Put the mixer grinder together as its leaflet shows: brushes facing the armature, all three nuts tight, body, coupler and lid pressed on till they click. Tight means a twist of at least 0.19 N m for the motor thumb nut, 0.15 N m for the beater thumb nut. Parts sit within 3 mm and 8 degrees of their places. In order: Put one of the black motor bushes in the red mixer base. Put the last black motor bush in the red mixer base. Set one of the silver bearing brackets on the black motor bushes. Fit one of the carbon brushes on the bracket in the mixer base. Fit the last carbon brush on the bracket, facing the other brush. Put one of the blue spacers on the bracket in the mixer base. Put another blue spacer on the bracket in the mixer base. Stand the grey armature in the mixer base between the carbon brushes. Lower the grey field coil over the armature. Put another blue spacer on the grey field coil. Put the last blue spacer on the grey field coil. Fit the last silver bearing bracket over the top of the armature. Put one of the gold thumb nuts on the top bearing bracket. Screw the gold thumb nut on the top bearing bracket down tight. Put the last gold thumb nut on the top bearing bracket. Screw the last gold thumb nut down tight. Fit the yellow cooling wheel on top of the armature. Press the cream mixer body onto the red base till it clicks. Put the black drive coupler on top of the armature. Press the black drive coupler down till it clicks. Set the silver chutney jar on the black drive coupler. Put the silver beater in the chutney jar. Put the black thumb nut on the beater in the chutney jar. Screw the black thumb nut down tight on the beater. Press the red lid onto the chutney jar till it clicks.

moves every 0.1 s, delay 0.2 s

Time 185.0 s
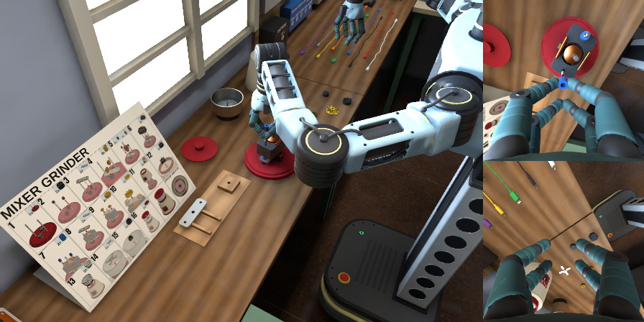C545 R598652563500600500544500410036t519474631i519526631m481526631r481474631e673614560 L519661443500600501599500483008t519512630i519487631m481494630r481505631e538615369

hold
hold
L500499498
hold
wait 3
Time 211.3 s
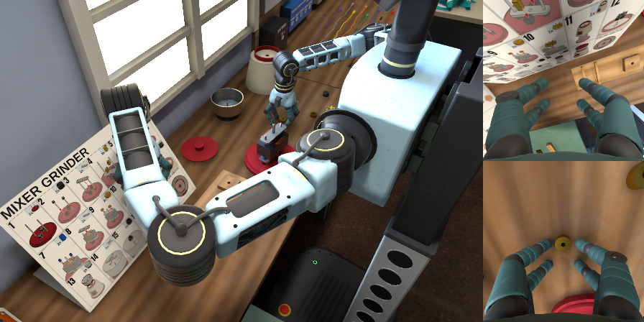C545 R536699501500600500587500451027t519479631i519522631m481522631r481478631e610633518 L448652386501600500576500565043t519530631i519470631m481471631r481530631e481610319

Ri500483494m500483494r500516494
Ri500486495m500488496r500511496
Rm500495498
Rm500497499r500503499
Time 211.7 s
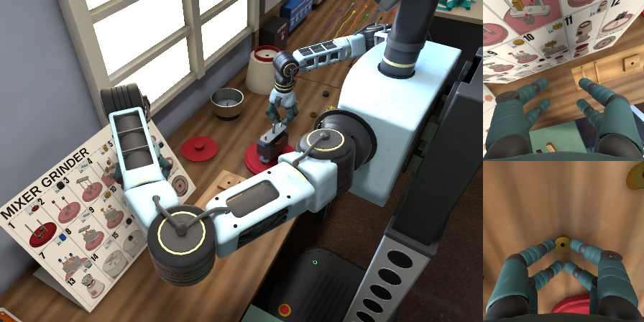C545 R536699501500600500587500451018t519482630i519517630m481507626r481493626e610633518 L448652386501600500576500565043t519530631i519470631m481471631r481530631e481610319

Rt500509497
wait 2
R501497499
R501494499
R500487497500499500500
R499480494500498500500
R497470487500495500500
R495462479500491500500
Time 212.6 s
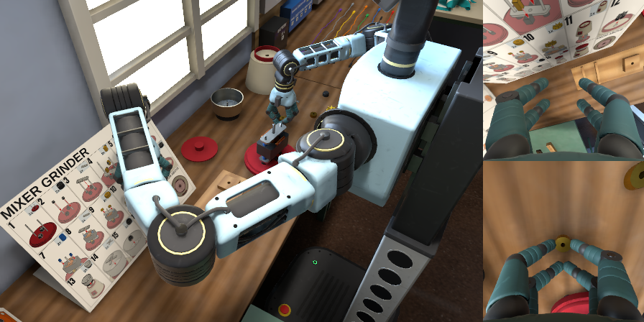C545 R536697501500600500587500451018t519482630i519517630m481506627r481493627e610633518 L448652386501600500576500565043t519530631i519470631m481471631r481530631e481610319

R492455469500486500500e481489504
R491452460500483500500e473491502
R489451454500480500500
R488450451500479500500
